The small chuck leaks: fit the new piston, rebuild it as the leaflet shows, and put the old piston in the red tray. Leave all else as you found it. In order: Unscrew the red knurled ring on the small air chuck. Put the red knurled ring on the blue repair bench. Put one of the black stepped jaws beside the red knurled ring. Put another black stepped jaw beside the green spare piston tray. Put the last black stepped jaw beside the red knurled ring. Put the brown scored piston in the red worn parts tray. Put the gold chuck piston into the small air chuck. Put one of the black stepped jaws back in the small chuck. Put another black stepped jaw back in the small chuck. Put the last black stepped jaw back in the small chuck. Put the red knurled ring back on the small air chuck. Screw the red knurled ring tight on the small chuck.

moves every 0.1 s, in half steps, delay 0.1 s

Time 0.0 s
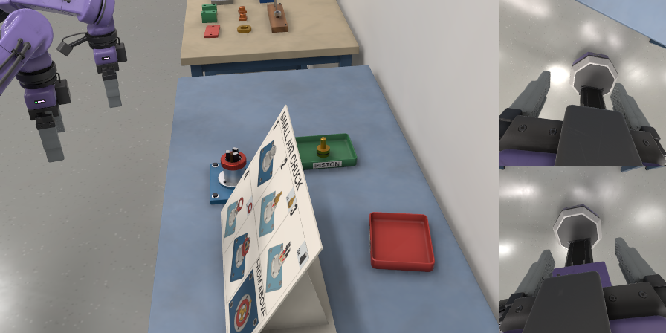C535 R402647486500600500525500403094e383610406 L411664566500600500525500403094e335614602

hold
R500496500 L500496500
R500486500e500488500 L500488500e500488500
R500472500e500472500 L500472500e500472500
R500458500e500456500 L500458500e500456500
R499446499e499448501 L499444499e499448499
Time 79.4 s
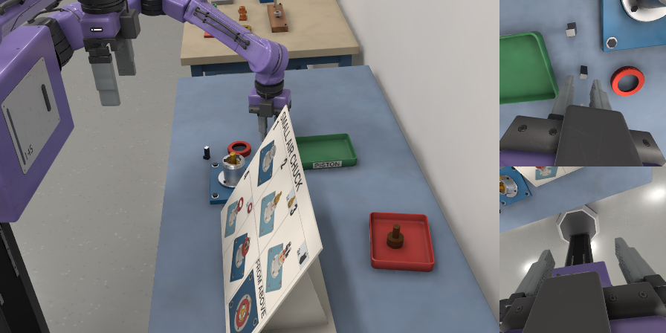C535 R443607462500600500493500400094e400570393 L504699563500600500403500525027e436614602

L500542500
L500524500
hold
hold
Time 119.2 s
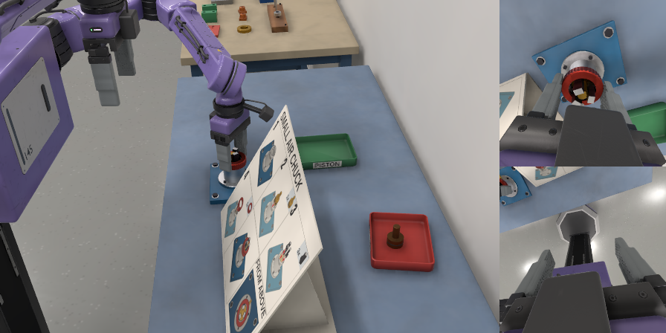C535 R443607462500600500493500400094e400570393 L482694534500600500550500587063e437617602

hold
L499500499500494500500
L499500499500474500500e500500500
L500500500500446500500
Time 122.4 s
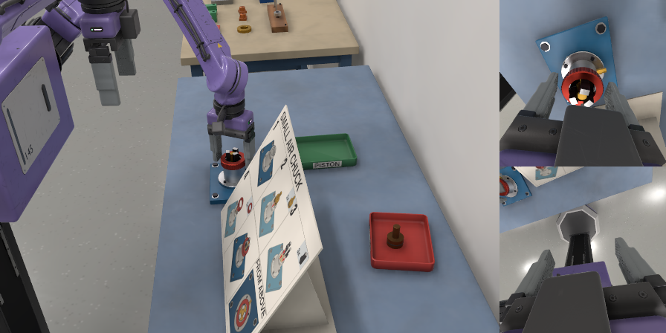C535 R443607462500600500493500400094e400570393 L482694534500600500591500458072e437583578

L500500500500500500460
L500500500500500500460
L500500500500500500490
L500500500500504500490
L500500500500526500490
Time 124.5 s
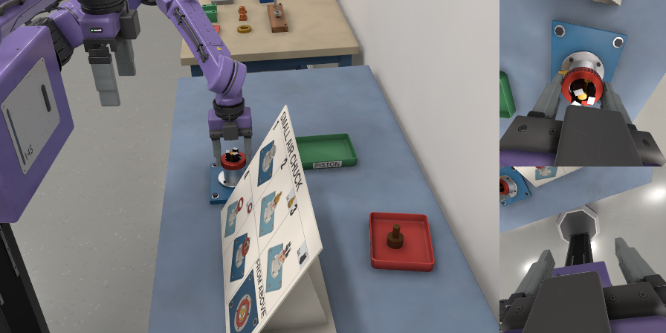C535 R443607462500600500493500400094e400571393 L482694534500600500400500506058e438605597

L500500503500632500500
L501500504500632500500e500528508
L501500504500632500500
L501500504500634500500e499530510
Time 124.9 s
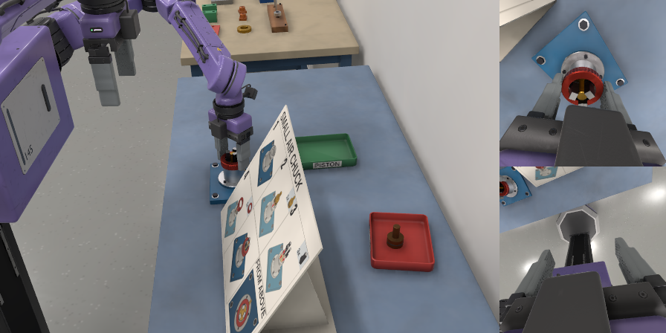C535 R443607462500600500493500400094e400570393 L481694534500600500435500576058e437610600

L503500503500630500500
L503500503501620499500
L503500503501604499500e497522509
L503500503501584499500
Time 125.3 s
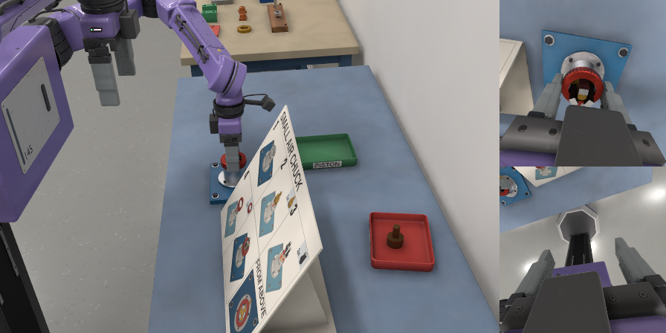C535 R443607462500600500493500400094e400570393 L482694534500600500513500599058e437615601

L500500503500566500500
L497500503500550500500
L497500503500542500500
L499500504500526500500
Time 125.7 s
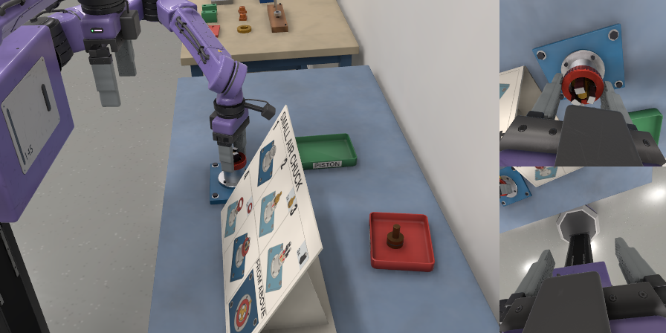C535 R443607462500600500493500400094e400570392 L482694534500600500542500591059e437617602

hold
hold
hold
hold
L500500503500502500520
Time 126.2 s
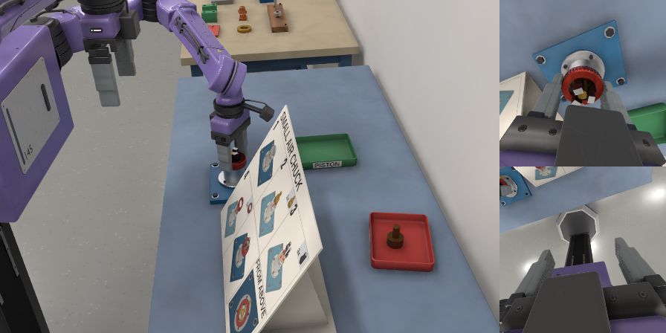C535 R443607462500600500493500400094e400570392 L482694534500600500548500587058e437618602

hold
hold
hold
L499486499
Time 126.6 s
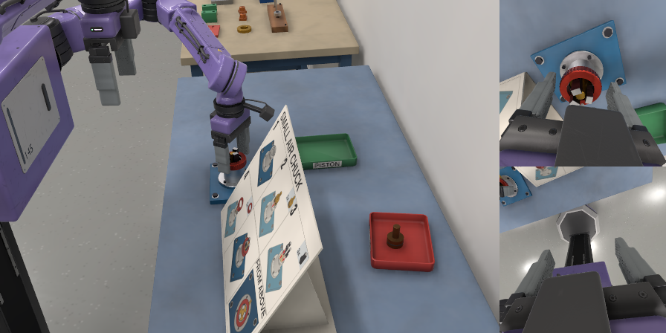C535 R443607463500600500493500400094e400570393 L482694534500600500549500587078e437618602

L499464499
L499430499500500500516
L499402499
L496384496e487454502
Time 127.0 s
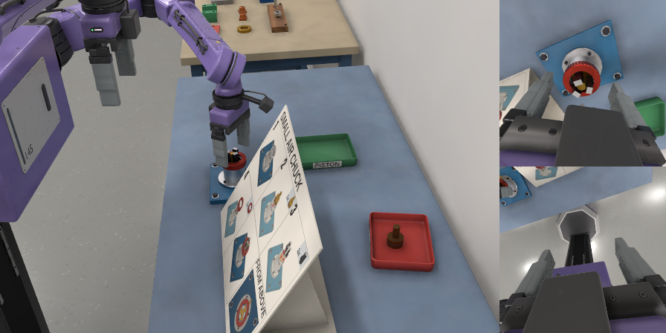C535 R443607462500600500493500400094e400570393 L482687534500600500549500587094e436615603

L491380494e487452499
L490392493e489458497
L491416494e493466496
L494448494
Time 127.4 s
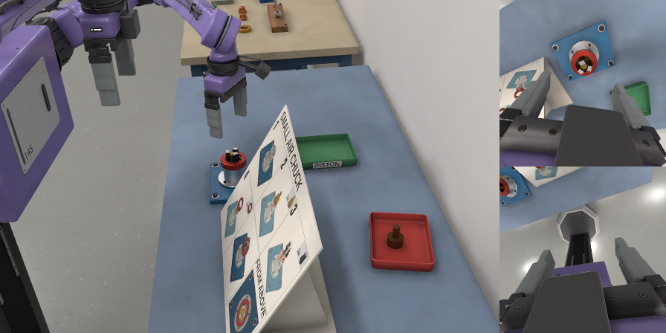C535 R443607462500600500493500400094e400570393 L480667533501600499549500587094e433607603

L497476497
hold
hold
hold
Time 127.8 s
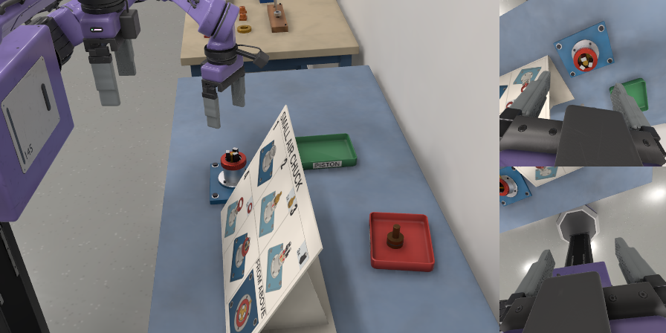C535 R443607462500600500493500400094e400570392 L480662533500600500549500587094e433604603

hold
hold
hold
hold
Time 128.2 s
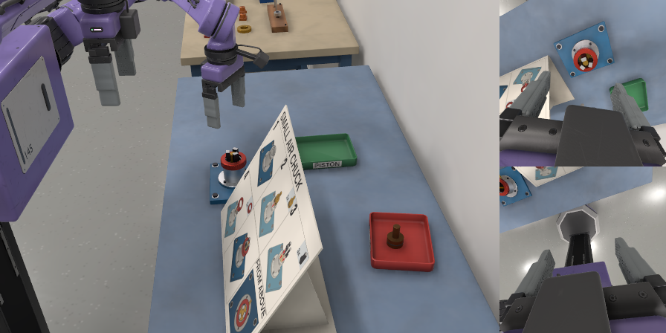C535 R443607462500600500493500400094e400570392 L480662533500600500549500587094e433604603

hold
hold
hold
hold
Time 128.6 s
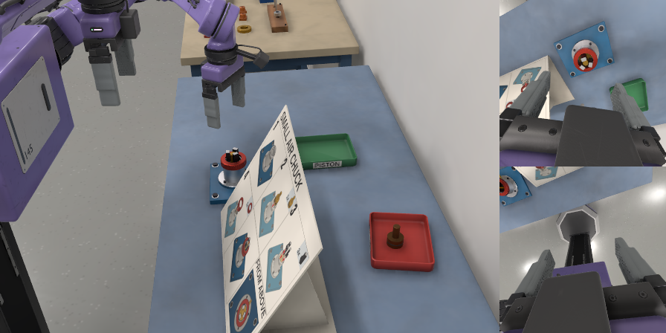C535 R443607462500600500493500400094e400570392 L480662533500600500549500587094e433604603

done
